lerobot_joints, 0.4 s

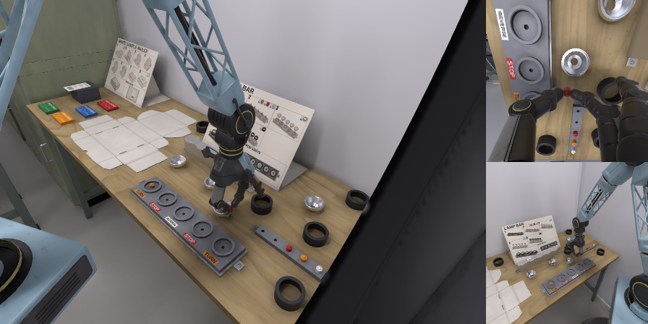R joints 42 26 9 126 -8 27 -1, 486 -289 933, 1 0 -100, 90 -43 1, 10, tips 0 -18 176, 30 95 176, 0 16 178, -30 100 175. Torso joints 528. Camera -55 -470 1487, 79 22 -58, 30 -95 4
{"j1.pos": 41.5, "j2.pos": 26.3, "j3.pos": 8.5, "j4.pos": 126.1, "j5.pos": -8.0, "j6.pos": 27.5, "j7.pos": -1.3, "grip.pos": 7, "thumb_x.pos": 0.0, "thumb_y.pos": -17.9, "thumb_z.pos": 176.1, "index_x.pos": 30.3, "index_y.pos": 95.2, "index_z.pos": 176.4, "middle_x.pos": 0.0, "middle_y.pos": 15.7, "middle_z.pos": 177.8, "ring_x.pos": -30.3, "ring_y.pos": 99.7, "ring_z.pos": 174.7, "t1.pos": 528.3}

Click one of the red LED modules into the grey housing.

{"j1.pos": 32.3, "j2.pos": 22.8, "j3.pos": 9.6, "j4.pos": 131.8, "j5.pos": -8.2, "j6.pos": 25.4, "j7.pos": 9.4, "grip.pos": 0, "thumb_x.pos": 0.0, "thumb_y.pos": -10.7, "thumb_z.pos": 173.8, "index_x.pos": 30.3, "index_y.pos": 94.9, "index_z.pos": 176.6, "middle_x.pos": 0.0, "middle_y.pos": 5.3, "middle_z.pos": 173.4, "ring_x.pos": -30.3, "ring_y.pos": 99.3, "ring_z.pos": 174.9, "t1.pos": 528.2}
